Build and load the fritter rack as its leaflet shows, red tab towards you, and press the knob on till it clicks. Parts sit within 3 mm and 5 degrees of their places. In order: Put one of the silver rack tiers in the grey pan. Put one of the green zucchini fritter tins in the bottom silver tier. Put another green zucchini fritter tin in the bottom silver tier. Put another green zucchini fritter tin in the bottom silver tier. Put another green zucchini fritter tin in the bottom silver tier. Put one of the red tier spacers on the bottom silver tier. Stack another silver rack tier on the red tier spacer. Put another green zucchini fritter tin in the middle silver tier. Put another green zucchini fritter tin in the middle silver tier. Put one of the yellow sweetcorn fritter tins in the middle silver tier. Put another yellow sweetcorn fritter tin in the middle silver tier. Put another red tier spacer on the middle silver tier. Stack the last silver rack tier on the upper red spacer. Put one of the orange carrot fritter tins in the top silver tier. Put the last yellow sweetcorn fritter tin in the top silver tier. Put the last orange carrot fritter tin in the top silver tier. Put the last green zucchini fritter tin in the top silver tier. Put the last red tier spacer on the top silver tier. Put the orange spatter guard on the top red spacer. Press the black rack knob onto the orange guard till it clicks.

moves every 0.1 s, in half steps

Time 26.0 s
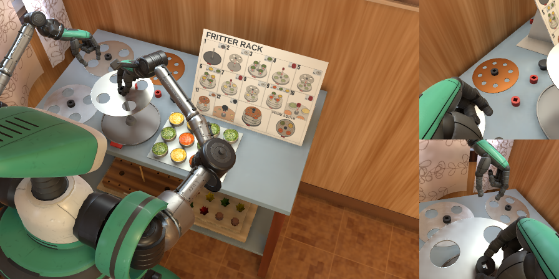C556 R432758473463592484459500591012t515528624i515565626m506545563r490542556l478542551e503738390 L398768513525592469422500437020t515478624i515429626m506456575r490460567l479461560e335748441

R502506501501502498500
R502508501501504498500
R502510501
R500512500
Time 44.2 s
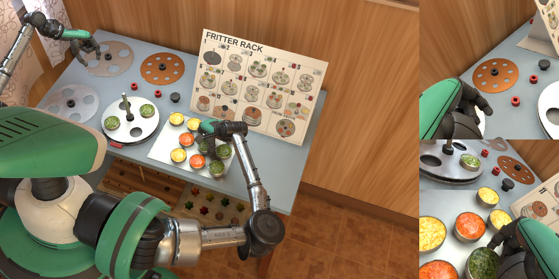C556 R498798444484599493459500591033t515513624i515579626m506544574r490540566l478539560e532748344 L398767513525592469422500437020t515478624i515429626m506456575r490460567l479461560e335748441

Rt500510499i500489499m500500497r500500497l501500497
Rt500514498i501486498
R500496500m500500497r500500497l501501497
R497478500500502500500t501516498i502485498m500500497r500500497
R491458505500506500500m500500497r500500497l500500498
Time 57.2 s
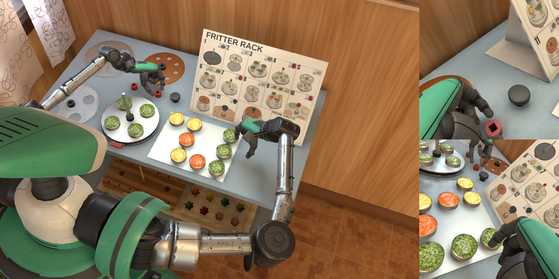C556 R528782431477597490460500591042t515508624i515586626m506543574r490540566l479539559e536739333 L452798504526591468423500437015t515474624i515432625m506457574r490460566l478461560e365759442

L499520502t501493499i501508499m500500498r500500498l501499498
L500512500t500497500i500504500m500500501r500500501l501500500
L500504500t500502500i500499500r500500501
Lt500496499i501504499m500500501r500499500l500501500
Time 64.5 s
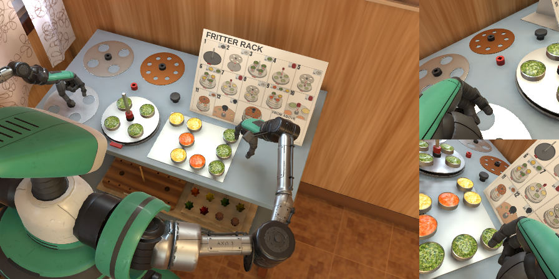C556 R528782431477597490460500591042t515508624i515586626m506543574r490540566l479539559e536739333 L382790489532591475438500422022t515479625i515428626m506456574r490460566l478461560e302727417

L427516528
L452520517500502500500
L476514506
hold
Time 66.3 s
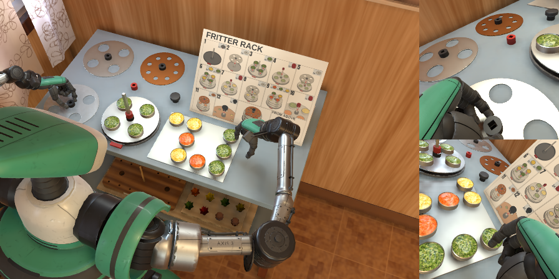C556 R528782431477597490460500591042t515508624i515586626m506543574r490540566l479539559e536739333 L373801493532591475437500422012t515473625i515434626m507456573r490460565l479461559e303733417

L500496497m500500497r500500497
L504476495m500500497r500500497l501499498
L511452493m500500497r500500497l501499498
L524426486m500500497r500500497l501499498
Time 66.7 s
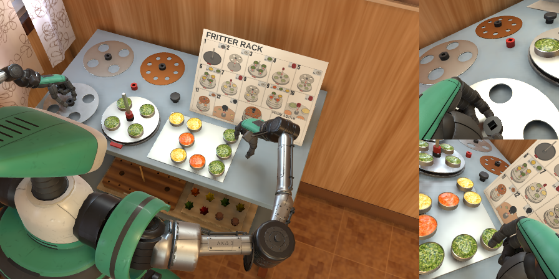C556 R528782431477597490460500591042t515508624i515586626m506543574r490540566l479539559e536739333 L374797492531591474437500422012t515472625i515435625m507456569r490460561l479460555e303729417

L536412478500498500500m500500497r500500497l500500498
L543404473e498430493
L546404473500498500500m500500497r500499497l500500498
L546406473
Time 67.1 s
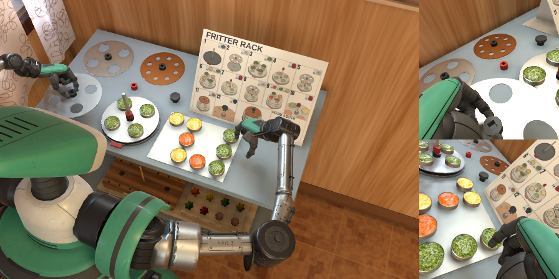C556 R528782431477597490460500591042t515508624i515586626m506543574r490540566l479539559e536739333 L382779487532592475438500422012t515472625i515435625m507456566r490460558l479460553e302715416

L547410471500498500500m500500497l500499498
L559416473e507460498
L571426471500498500500m500499498r499499499e515464510
L583444472498498499500e529456524
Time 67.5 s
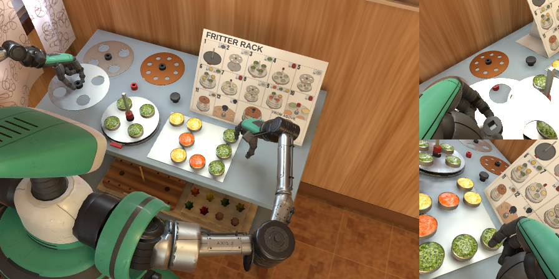C556 R528782431477597490460500591042t515508624i515586626m506543574r490540566l479539559e536739334 L394762482531592476439500421012t515472625i515435625m507456563r490459557l478459551e304706416

L593456476
L601472475501498498500r500498499
L604480474
L604490474501498498500
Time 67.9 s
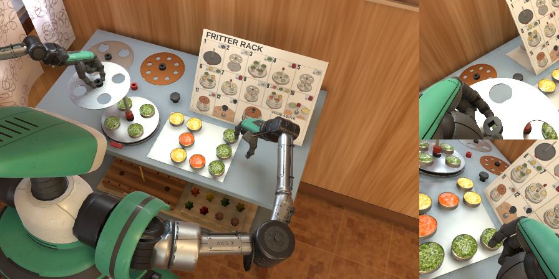C556 R528782431477597490460500591042t515508624i515586626m506543574r490540566l479539559e536739334 L414756476532592476440500420012t515472625i515435625m507455562r490457556l478459551e315691422

L597500477
L574514483500498497500
L545522490
L520516498501498498500
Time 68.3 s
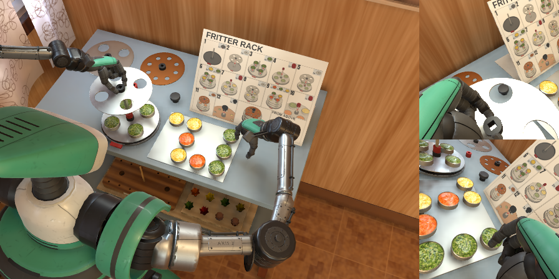C556 R528782431477597490460500591042t515508624i515586626m506543574r490540566l479539559e536739333 L430758472532591475440499420012t515472625i515435625m507455562r490457556l478459551e330681428

hold
hold
hold
hold
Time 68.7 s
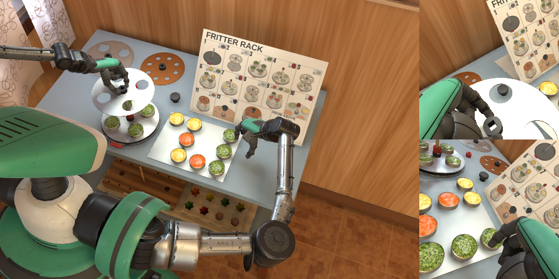C556 R528782431477597490460500591042t515508624i515586626m506543574r490540566l479539559e536739333 L431759472533591476441500420012t515472625i515435625m507455562r490457556l478459551e332680428

hold
L499498502
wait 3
L499500502
L499506502499498502500
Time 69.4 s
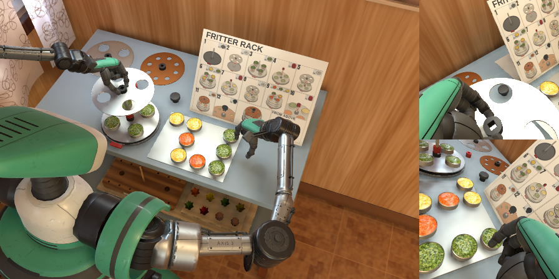C556 R528782431477597490460500591042t515508624i515586626m506543574r490540566l479539559e536739333 L430759472533591476441500419012t515472625i515435625m507455562r490457556l478459551e332680428

L499510502e510494500
L497510500497498500500e510494500
L499510502e506498502
L499510502e505500504
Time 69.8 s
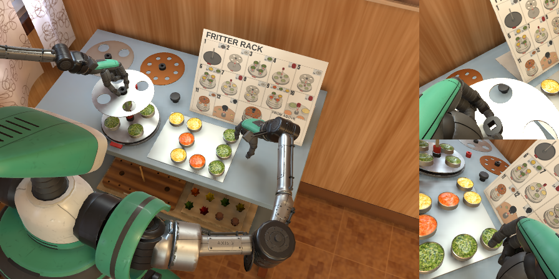C556 R528782431477597490460500591042t515508624i515586626m506543574r490540566l479539559e536739333 L430761473533591475442499419012t515472625i515435625m507455562r490457556l478459551e333679428

L498510499e505500504
L498508499e506500502
L500506500e504500501
Le502502501
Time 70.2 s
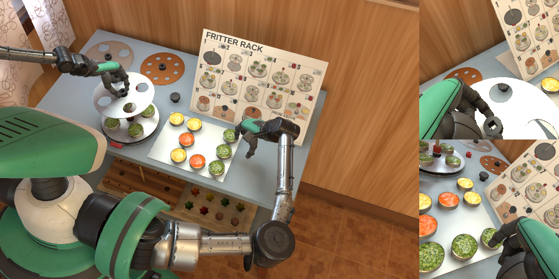C556 R528782431477597490460500591042t515508624i515586626m506543574r490540566l479539559e536739333 L430764473533591475442499419012t515472625i515435625m507455562r490457556l478459551e334679429

L500498500
hold
L500502500
L500526500
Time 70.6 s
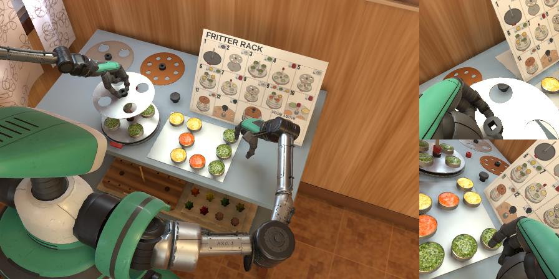C556 R528782431477597490460500591042t515508624i515586626m506543574r490540566l479539559e536739333 L430764473533591475442499419012t515473625i515435625m507455562r490457556l478459551e335679429

L499552502
L499570502
L502574501
L500572500
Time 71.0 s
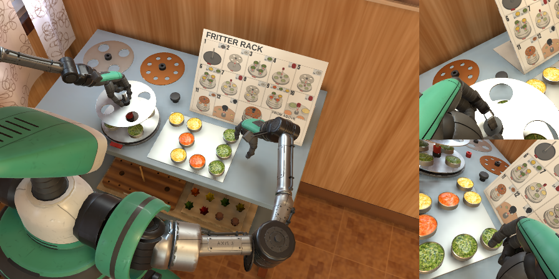C556 R528782431477597490460500591042t515508624i515586626m506543574r490540566l479539559e536739333 L430777473532591475442498419013t515473625i515435625m507455562r490457556l478459551e342679433

L500562500e555504522
L500544500t502484495i502513496e530512517
L499528502t502488497i502510497e513512513
L500512500t500496499i500503499
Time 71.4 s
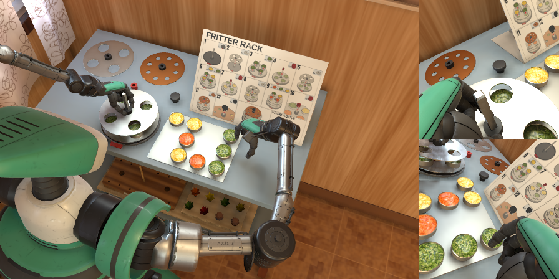C556 R528782431477597490460500591042t515508624i515586626m506543574r490540566l479539559e536739334 L430787473532591475442498419013t515473624i515435625m507455562r490457556l478459551e350681437

L500502500t500501500i500499500
Lt500501500
L500500500t500501500i500498500
Lt500502500i500498500
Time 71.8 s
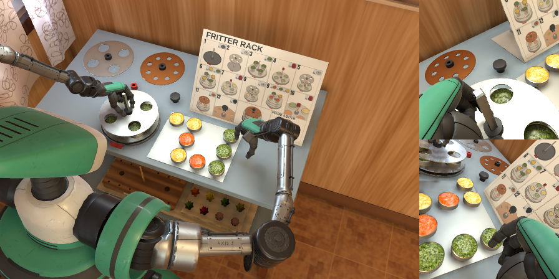C556 R528782431477597490460500591042t515508624i515586626m506543574r490540566l479539559e536739333 L430788473533591475442499419016t515476625i515433625m507455562r490457556l478459551e350681437

Lt500505500i500494500m500501502r500501501l500501501
Lm500501506r500501502l501502503
Lt500502500m499500507r500502506l501502505
L500500497m499500506r500501504
